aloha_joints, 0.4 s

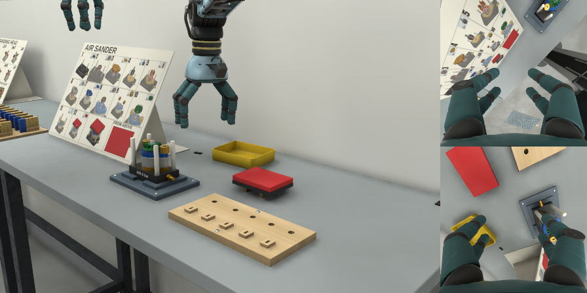R joints 72 35 -97 93 -105 73 82, 459 -125 1025, -2 3 -100, -93 37 3, 88, tips 18 -52 131, 19 52 131, -19 52 131, -19 -52 131. L joints 93 61 -90 129 -87 91 -74, 373 190 1214, 0 0 -100, -79 -61 0, 44, tips 19 30 131, 19 -30 131, -19 -31 131, -19 30 131. Torso joints 930. Base. Camera -198 -835 1258, 67 68 -29, 71 -70 -1
[1.629, 1.059, -1.572, 2.246, -1.520, 1.590, -1.299, 0.40, 0.019, 0.030, 0.131, 0.019, -0.030, 0.131, -0.019, -0.031, 0.131, -0.019, 0.030, 0.131, 1.251, 0.617, -1.692, 1.624, -1.826, 1.269, 1.439, 0.78, 0.018, -0.052, 0.131, 0.019, 0.052, 0.131, -0.019, 0.052, 0.131, -0.019, -0.052, 0.131, 0.930, 0.000, 0.000, 0.000]

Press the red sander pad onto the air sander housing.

[1.629, 1.058, -1.572, 2.245, -1.521, 1.591, -1.299, 0.39, 0.019, 0.030, 0.131, 0.019, -0.030, 0.131, -0.019, -0.031, 0.131, -0.019, 0.030, 0.131, 1.221, 0.754, -1.707, 1.443, -1.785, 1.171, 0.831, 0.79, 0.018, -0.052, 0.131, 0.019, 0.052, 0.131, -0.019, 0.052, 0.131, -0.019, -0.052, 0.131, 0.930, 0.000, 0.000, 0.000]
